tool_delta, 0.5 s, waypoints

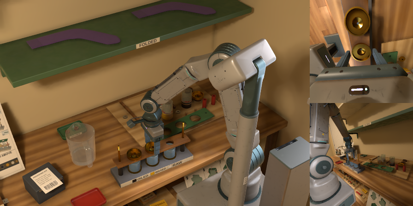R -25 1213 1327, -1 100 0, -46 -1 89, 69. Base. Camera 1328, -1 60 80, 100 1 0

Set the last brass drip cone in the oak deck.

R444537467500500511500 B500500500
